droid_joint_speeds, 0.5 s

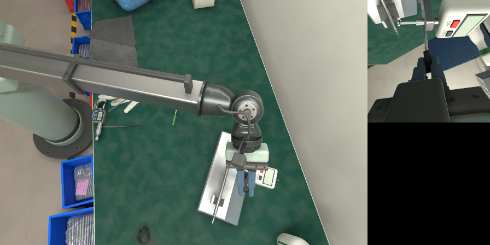R joints -65 95 292 302 -47 -78 -91, 677 976 210, 76 -5 -65, 26 94 23, 14. Camera 685 824 781, -35 4 -93, 17 99 -2

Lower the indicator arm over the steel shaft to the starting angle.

[-0.01, -0.05, -0.051, -0.051, -0.13, 0.19, 0.76, 1.00]
